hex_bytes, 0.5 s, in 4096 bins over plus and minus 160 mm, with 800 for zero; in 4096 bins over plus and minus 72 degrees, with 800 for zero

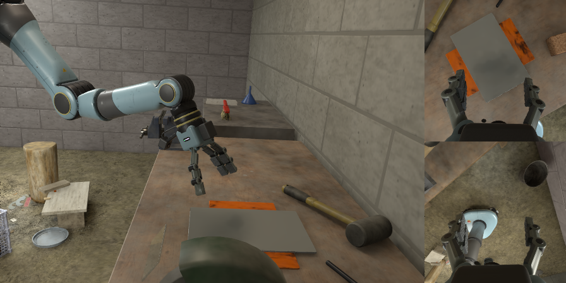R -388 364 336, 0 100 0, -49 0 -87, 104. L 28 323 718, 45 87 -21, -50 5 -86, 104. Camera 433, 2 30 95, 100 -5 0

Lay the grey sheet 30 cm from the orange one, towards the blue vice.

7EC809A707FB7E88000006F48259E9800800800000
